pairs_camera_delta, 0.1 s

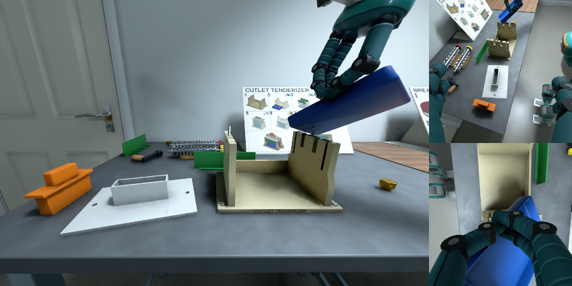R 193 -85 241, -25 90 35, -2 -37 93, 0, tips 0 -1 142, 12 -1 143, -12 4 145. L -322 -216 85, 79 44 43, 28 36 -89, 126, tips 0 75 145, 12 -74 147, -12 -74 147. Base. Head -4 15. Camera 185, 0 -97 -25

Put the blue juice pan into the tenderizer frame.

R: position x=-45 y=+15 z=-14 rotation rx=+1.2 ry=+0.4 rz=+0.7 thumb thumb_x=+0 thumb_y=+28 thumb_z=-21 index index_x=+0 index_y=-21 index_z=-13 middle middle_x=+0 middle_y=-26 middle_z=-15 | L: position x=+0 y=+0 z=+0 | base forward=+0 left=+0 turn_left=+0.0
